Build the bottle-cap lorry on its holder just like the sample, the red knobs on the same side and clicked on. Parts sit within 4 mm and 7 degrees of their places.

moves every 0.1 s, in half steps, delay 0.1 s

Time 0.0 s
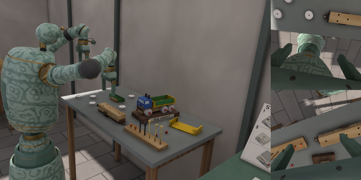C518 R465614568500600500445500584110e452562498 L416586629500600500556500417110e377543689

hold
R497496499 L500496500
R497482499e501494497 L497484499e486470494
R497466499e499482498 L495466498e479450490
R497452499502500499500e497470499 L494450496501500497500e475438486
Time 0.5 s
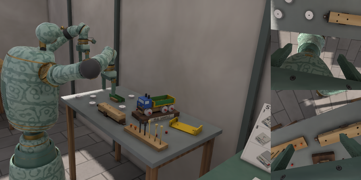C518 R465611568500600500445500584110e452562498 L416583630500600500556500417110e376540688

R497450499e498466501 L496450497e474438484
R498456501e498466501 L500456500e477440485
R500458500e496464502 L501458502e480444487
R500458500e496462502 L500458500e483446488
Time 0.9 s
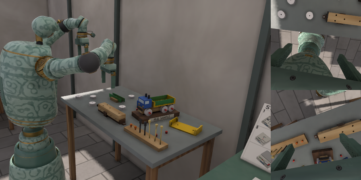C518 R464601568500600500445500584110e452555498 L415573629501600500556500417110e370527685

R498458501e496460502 L498458501e486448489
R498458501e497460504 L500458500e488450488
R500460500e499464503 L501460502e488454490
R500468500e499470503 L503468501e492460493
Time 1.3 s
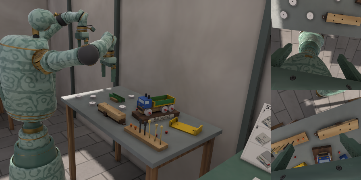C518 R464592568500600500445500584110e451546498 L415564629501600500556499417110e367516683

R501484502e502482504 L501484502e498472496
R501498502500500500500 L500498500501500502500
hold
hold
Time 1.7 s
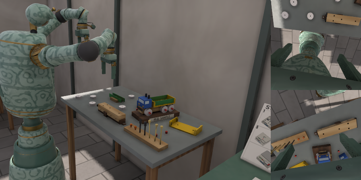C518 R465589568500600500445500584110e451542498 L415561629500600500556500417110e366510682

R499498498500500500500
R497498499
R507506501 L494506510499504498500
R527518505500502500500 L489516523500510496500
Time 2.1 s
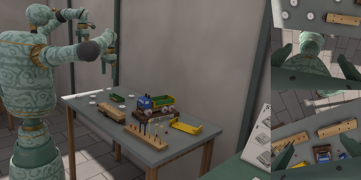C518 R465589568500600500445500584110e451543498 L415560629500600500556500417110e366511681

R551534508500504500500 L483532546505520491500
R572548511500508500500 L475544566507532488500
R587560513500510500500 L468554580507542483500
R596566515499510498500 L465560587506548481500
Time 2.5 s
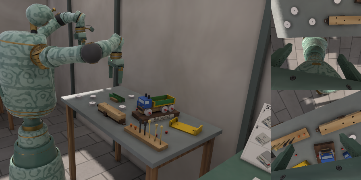C518 R477597570499600499449500586110e454545501 L411568640508600503540499408110e362516691

R604568516501512497500 L464564589506552477500e429600595
R604568516501512497500 L463564587504554476500e414612587
R598566514501510497500 L464562585502554477500
R590562511501508497500 L465560584499554476500
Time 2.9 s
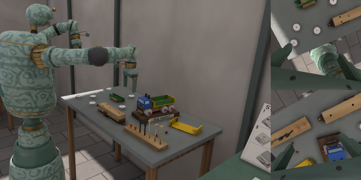C518 R498611573499600499456501590110e459550511 L404581658525597499503499400110e347536711

R573548509501508497500 L464560580497554477500
R553534508 L461560579496556478500
R529518504 L459560580493556477500
R512508501 L460562582491556478500
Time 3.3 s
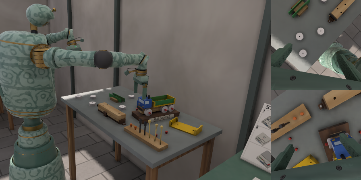C518 R511620575499600499459501591110e463555522 L396593675538591484464498407110e319559719

R502502499501502497500 L458562583489554478500
L457562581489554481500
L458558578488550484500
L462552572487542486500
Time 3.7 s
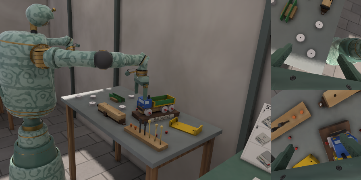C518 R512620575500600499460501592110e463556523 L387606692539583460431498428110e294564714

L468544558490532489500
L476532538495522494500
L487518520498512496500
L495508507
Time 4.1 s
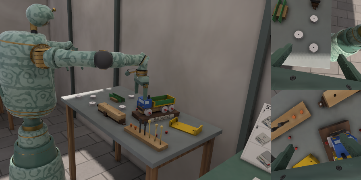C518 R512620575500600499460501592110e463556523 L381614703535577447417499444110e292565713

hold
hold
hold
B501500500
B504500502
